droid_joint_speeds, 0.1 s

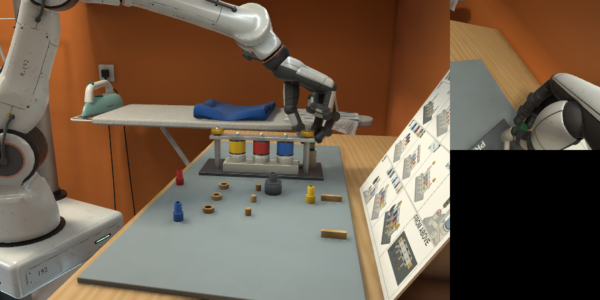R joints -42 13 95 -17 37 -6, 560 445 96, 10 -2 -99, 75 66 6, 9, tips 22 50 176, 34 77 178, 9 82 178, -14 61 79, -31 60 72. Torso joints 368. Base. Camera 872 -500 320, -49 83 -26, 86 50 -1

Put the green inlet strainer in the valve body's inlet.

[0.00, 0.03, 0.08, 0.01, -0.13, 0.07, 1.00, 0.000, 0.000, 0.000, 0.000, 0.000, 0.000, 0.000, 0.000, 0.000, 0.000, 0.000, 0.000, 0.000, 0.000, 0.000, 0.000, 0.000, 0.000, 0.00]
